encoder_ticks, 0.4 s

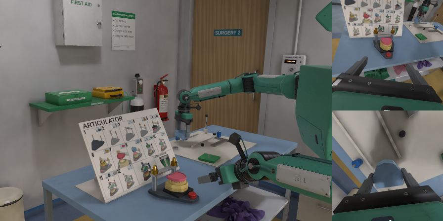R joints 82 66 -95 80 -91 78 -24, 611 -538 77, 0 0 -100, -62 79 0, 75. L joints 47 78 -70 136 60 -21 8, 466 191 156, 50 -71 -50, -82 -57 -1, 110. Torso joints 692. Base. Camera 538 1056 540, 10 -97 -21, -99 -11 3
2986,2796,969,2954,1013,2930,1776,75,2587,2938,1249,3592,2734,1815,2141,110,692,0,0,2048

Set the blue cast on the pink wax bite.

3034,2787,961,3098,1001,2971,2051,66,2587,2938,1248,3592,2734,1815,2141,110,692,0,0,2048
